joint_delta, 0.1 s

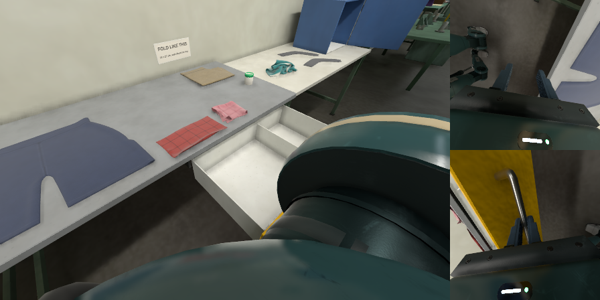R joints -50 18 60 84 -81 59 -172, 102 -601 749, 71 0 -70, -70 -1 -71, 12. L joints 97 62 -101 131 -100 80 -20, 374 222 959, 17 -1 -99, 99 1 17, 50. Torso joints 406. Base. Head -42 45. Camera 90 -54 1336, 53 -47 -71, -67 -74 0

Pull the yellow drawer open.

R499499499499497499499497 L500499500500500501501500 B500500500 E501500
